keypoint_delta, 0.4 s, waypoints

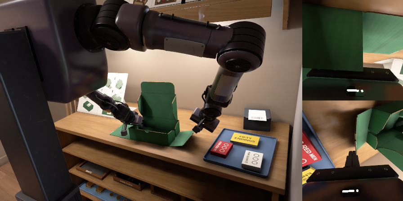R 164 493 870, -16 77 61, -77 -49 41, 0. L -124 541 1057, 32 72 62, -89 1 46, 2. Base. Camera 1368, -4 35 94, 99 12 0

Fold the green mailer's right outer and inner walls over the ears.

R496496494483478523480466525 L499507497505497500497497504 B500500500
